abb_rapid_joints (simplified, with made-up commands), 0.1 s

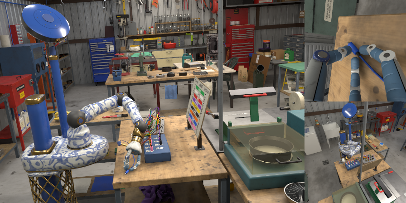R joints 138 -80 106 118 -141 -42 70, 366 -260 922, -33 -68 -66, 29 59 -75, 18, tips 0 -17 147, 15 9 147, -15 9 147. Torso joints 578. Base. Camera 471 -1662 1685, 3 96 -27, 100 -6 -7
MoveAbsJ [138.4,-79.6,105.8,117.8,-140.8,-42.1,70.4], v10, fine, tool0;
g_MoveTo 18.3;
Set_thumb [0.0,-16.6,146.7];
Set_index [15.1,8.8,147.1];
Set_middle [-15.1,8.5,146.8];
Set_torso [578.4];
Set_base [0.0,0.0,0.0];

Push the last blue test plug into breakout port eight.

MoveAbsJ [139.1,-80.2,106.7,117.6,-140.0,-41.3,70.4], v50, fine, tool0;
g_MoveTo 18.2;
Set_thumb [0.0,-16.5,146.3];
Set_index [15.1,9.5,146.5];
Set_middle [-15.3,8.9,146.7];
